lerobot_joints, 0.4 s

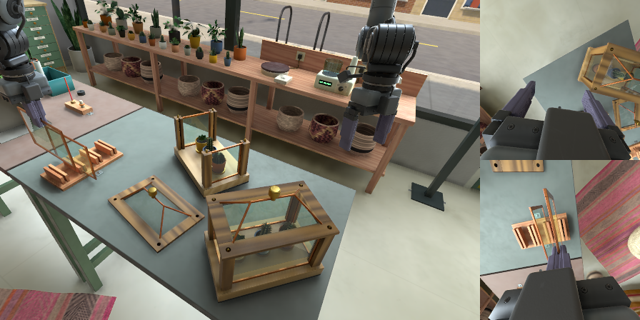R joints 58 77 -109 65 -40 12 27, 302 -680 219, 1 -1 -100, 85 -52 1, 3. L joints -2 8 -21 110 3 -98 40, 421 159 296, 15 6 -99, 35 -94 0, 94. Torso joints 772. Base. Camera 922 -158 607, -79 5 -61, 0 100 8
{"right_j1.pos": 57.9, "right_j2.pos": 76.5, "right_j3.pos": -109.4, "right_j4.pos": 64.7, "right_j5.pos": -39.6, "right_j6.pos": 11.9, "right_j7.pos": 26.9, "right_grip.pos": 3, "left_j1.pos": -1.6, "left_j2.pos": 8.1, "left_j3.pos": -21.5, "left_j4.pos": 109.9, "left_j5.pos": 3.4, "left_j6.pos": -98.4, "left_j7.pos": 39.6, "left_grip.pos": 100, "t1.pos": 771.6, "forward.pos": 0.0, "left.pos": 0.0, "turn_left.pos": 0.0}

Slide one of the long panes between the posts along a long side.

{"right_j1.pos": 63.5, "right_j2.pos": 89.4, "right_j3.pos": -103.9, "right_j4.pos": 90.3, "right_j5.pos": -49.5, "right_j6.pos": -0.4, "right_j7.pos": 35.9, "right_grip.pos": 0, "left_j1.pos": -1.6, "left_j2.pos": 8.2, "left_j3.pos": -21.5, "left_j4.pos": 109.9, "left_j5.pos": 3.4, "left_j6.pos": -98.5, "left_j7.pos": 39.7, "left_grip.pos": 100, "t1.pos": 771.5, "forward.pos": 0.0, "left.pos": 0.0, "turn_left.pos": 0.0}
